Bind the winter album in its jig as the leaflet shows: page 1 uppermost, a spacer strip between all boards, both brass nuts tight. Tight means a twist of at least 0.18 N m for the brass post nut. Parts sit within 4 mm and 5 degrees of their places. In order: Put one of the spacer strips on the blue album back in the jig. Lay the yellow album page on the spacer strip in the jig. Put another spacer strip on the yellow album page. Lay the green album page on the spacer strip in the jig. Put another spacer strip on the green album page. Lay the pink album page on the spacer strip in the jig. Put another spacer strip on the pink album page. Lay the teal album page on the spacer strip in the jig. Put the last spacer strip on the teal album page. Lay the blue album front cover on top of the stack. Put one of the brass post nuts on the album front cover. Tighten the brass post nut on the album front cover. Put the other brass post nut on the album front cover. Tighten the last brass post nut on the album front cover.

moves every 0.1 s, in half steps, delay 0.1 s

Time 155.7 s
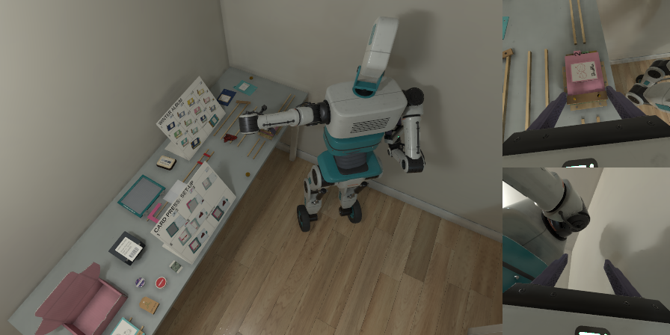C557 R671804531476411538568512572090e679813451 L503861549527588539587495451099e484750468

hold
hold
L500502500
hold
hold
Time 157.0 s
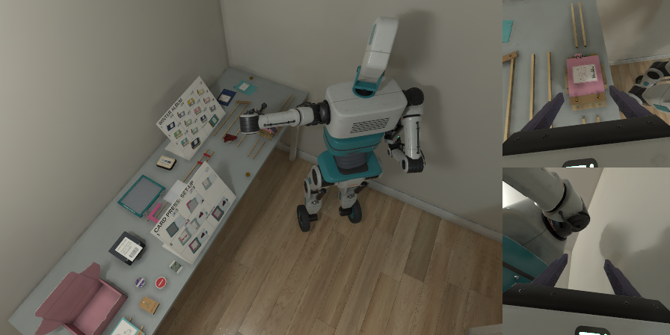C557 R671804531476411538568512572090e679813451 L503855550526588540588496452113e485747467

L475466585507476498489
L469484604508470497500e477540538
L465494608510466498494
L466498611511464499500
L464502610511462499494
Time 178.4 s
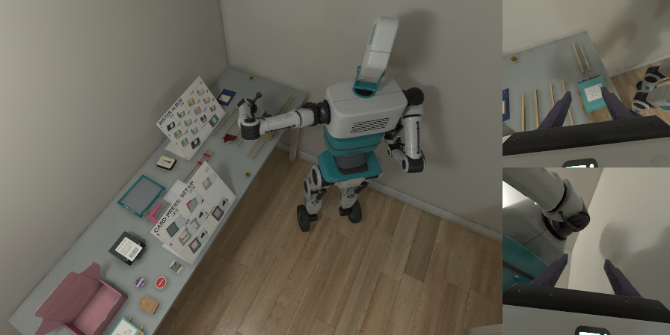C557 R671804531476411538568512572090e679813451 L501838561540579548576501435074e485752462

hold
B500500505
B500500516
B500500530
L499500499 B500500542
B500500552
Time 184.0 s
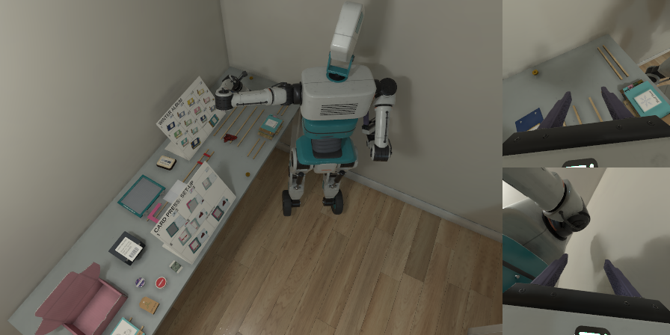C557 R647804548481411541578512562090e644813468 L483838602546579541566501425074e454752507

L477512511493516507500
L461518516491526513500
L442526523488538519500
L427532531486548525500
L416534538488554529500
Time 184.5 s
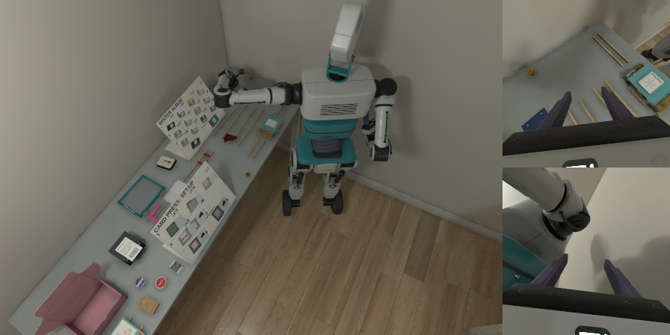C557 R647804548481411541578512562090e644813468 L473842607544587523545501411074e450762523

L408534541491558535500
L399528544495560539500
L395520549497562540500
L400518550501560538500
L408520547505556537500
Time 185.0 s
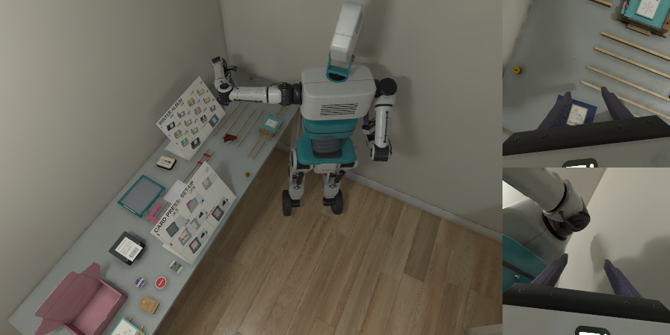C557 R647804548481411541578512562090e644813468 L447850619521598498491500400074e454777549

L424528537508544531500
L445536529507532522500
L467532519505518512500
L482522511503508508500
L493510505502504504500
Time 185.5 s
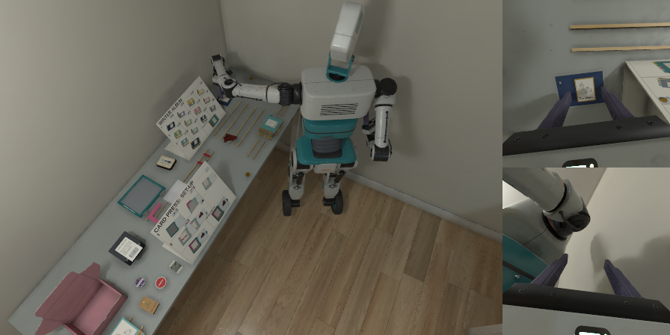C557 R647804548481411541578512562090e644813468 L432857626502600499461500408074e456780556

hold
hold
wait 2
L500508500
L500520500
L501536501
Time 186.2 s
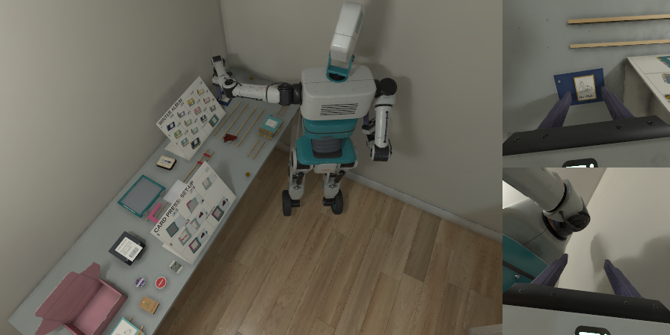C557 R647804548481411541578512562090e644813468 L431859626500600500460500409074e457781557

L503546503
L503540503
L501524501501500501500
L500510500
hold
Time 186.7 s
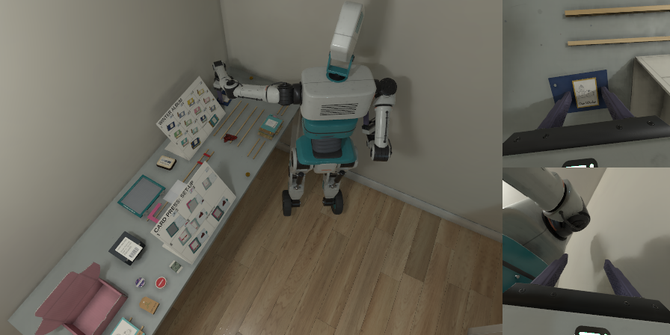C557 R647804548481411541578512562090e644813468 L432868627500600500460500408074e458784559

L500502500500500500460
L500502500500500500460
L500502500500500500460
hold
L500502500500500500460
L500502500500500500490
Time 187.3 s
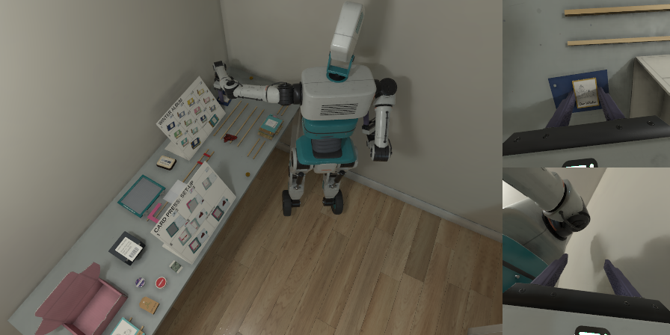C557 R647804548481411541578512562090e644813468 L432868627500600500460500408055e458784558

L500502500500500500490
L500502500500500500490
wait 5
L500494500
L500482500e496484496
L500456500
L504434498501496499500
L517428496501486499500
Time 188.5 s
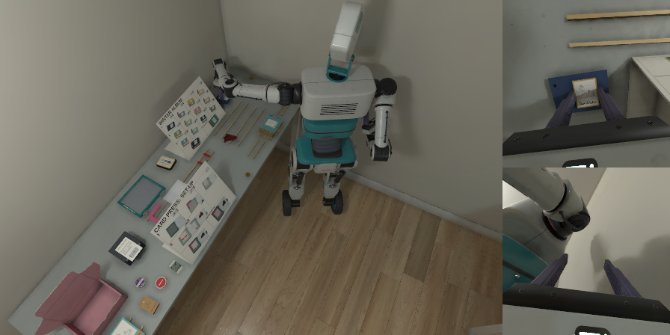C557 R647804548481411541578512562090e644813469 L432862627499600500460500408055e457781557

L532432491500472500500
L554450484499452499500
L572470479499436499500
L586484472499422499500
L596488467500414497500
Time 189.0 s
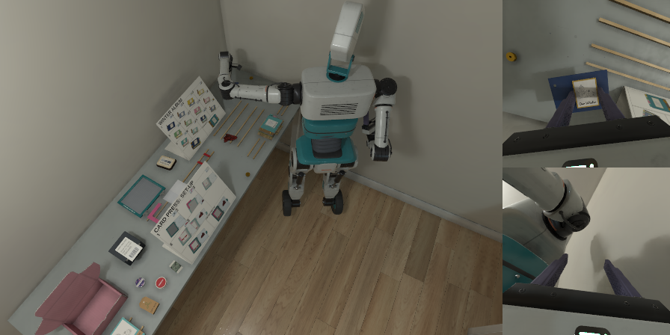C557 R647804548481411541578512562090e644813469 L446848623499600500501500400055e453775549

L598488462500408497500
L598490462500406497500
L597490460500406497500
L597488457500406497500
L597488457500404497500
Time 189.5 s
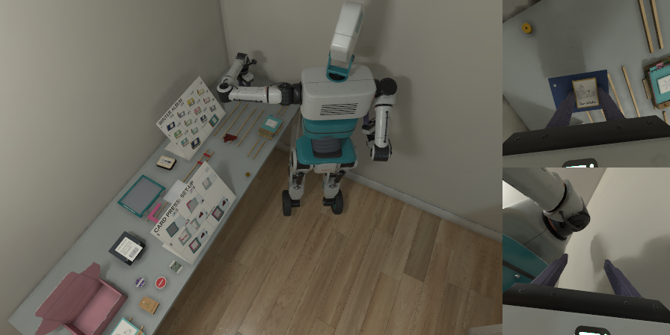C557 R647804548481411541578512562090e644813469 L472845613499600501577501436055e451772541

L597488457499404499500
L595490459499406499500
L591490461500410497500
L579490466500422497500
L568492472499434499500
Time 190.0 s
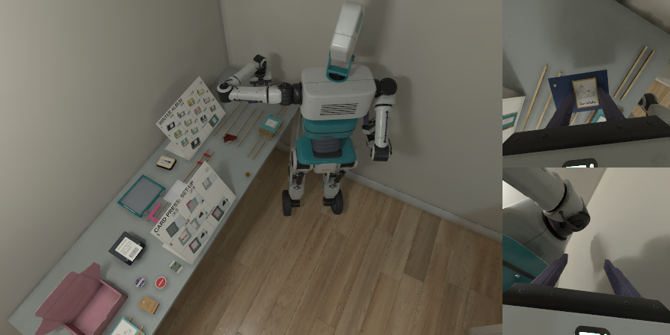C557 R647804548481411541578512562090e644813469 L499841601499600501597500523055e451773542

L554494478499448499500e504508522
L542496483499460499500e504502520
L525496490499476499500
L512498495499488499500
hold
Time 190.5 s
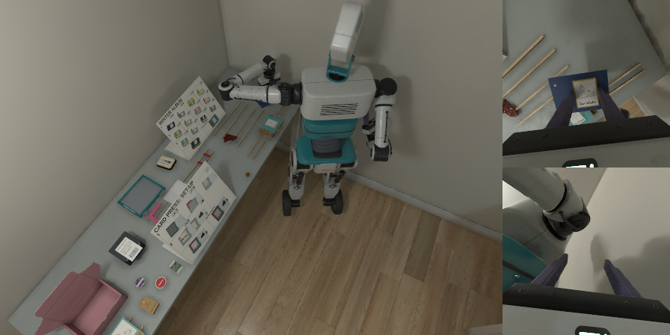C557 R647804548481411541578512562090e644813468 L508840597500600500585500552055e452775547

L501500499500498500500
hold
hold
B499500500
B490500500
B476500500
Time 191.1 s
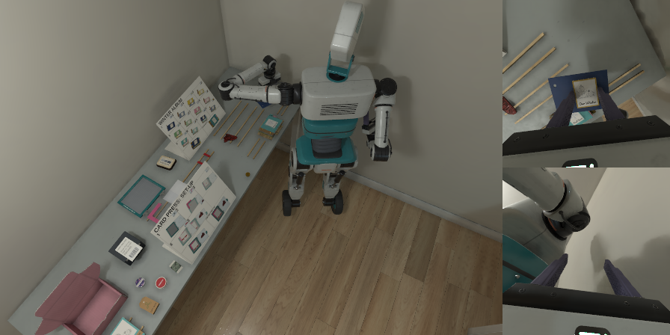C557 R647804548481411541578512562090e644813468 L509840597500600500585500553055e453775547

B462500500
L500498497503500500500 B455500500
B458500500
L500500500 B470500500
B488500501
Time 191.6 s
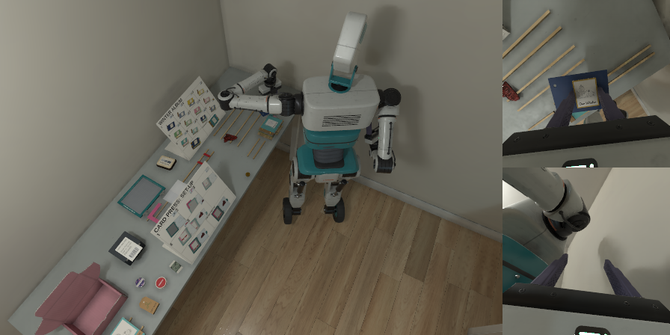C557 R647804527481410540578511562090e644813447 L509840576500600501585500553055e453775525

B499500511
L499502504497500500500 B503500528
L499500499 B502500540
B500500540
R500500500 B499500527
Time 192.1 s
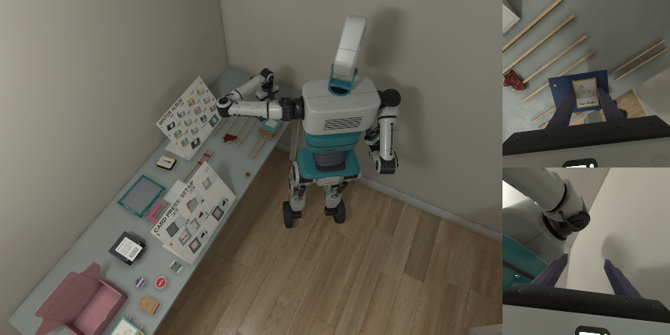C557 R645804531478411539573512567090e648813451 L504840569500600500580500559055e451775515

hold
L501500501
hold
hold
hold
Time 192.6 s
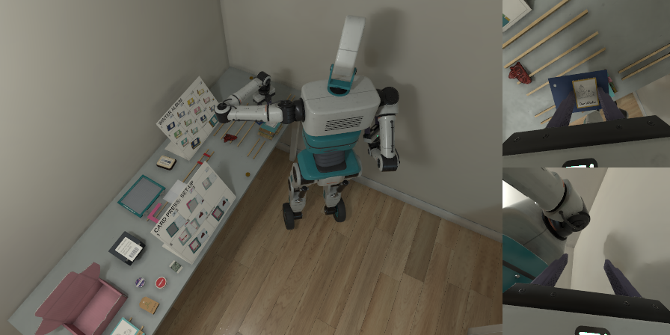C557 R643804533477411538570512570090e650813453 L500840565500600500578500563055e450775509

L503502500500498500500
L507506501500494500500
L519518506500488500500
L529528510500480500500
L541540515500470500500
